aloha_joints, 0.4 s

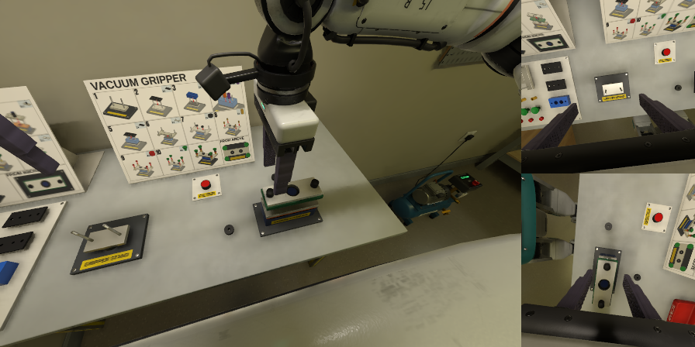R joints 110 33 -87 117 -69 95 -5, 351 -99 1012, 0 -1 -100, 100 0 0, 63. L joints 126 63 -99 103 112 -109 43, 401 331 1083, 0 0 -100, 0 -100 0, 128. Torso joints 322. Base. Head -14 51. Camera 144 -18 1285, 61 -15 -78, -24 -97 0
[2.203, 1.094, -1.727, 1.797, 1.951, -1.899, 0.743, 1.00, 1.919, 0.576, -1.521, 2.036, -1.207, 1.656, -0.089, 0.49, 0.322, 0.000, 0.000, 0.000, -0.247, 0.890]

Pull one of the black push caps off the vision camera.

[2.203, 1.094, -1.727, 1.797, 1.952, -1.899, 0.743, 1.00, 1.909, 0.585, -1.523, 2.046, -1.218, 1.645, -0.089, 0.27, 0.322, 0.000, 0.000, 0.000, -0.247, 0.887]
